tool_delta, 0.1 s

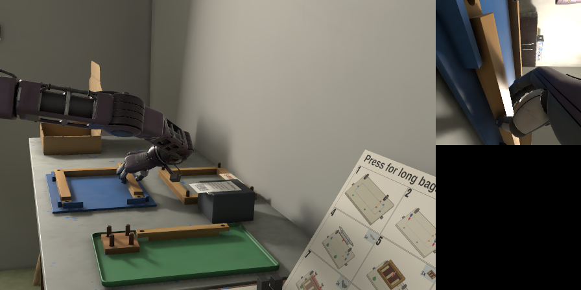R -227 446 1491, -31 72 62, -94 -12 -33, 18, tips 11 24 104, 19 55 105, 5 55 105, -9 36 47, -18 35 43. Base. Camera 474, 1 22 98, 100 -5 0

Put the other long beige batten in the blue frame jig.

R504500506508503493485t506530486i499483494m499483491r500500500l500500500 B500500500
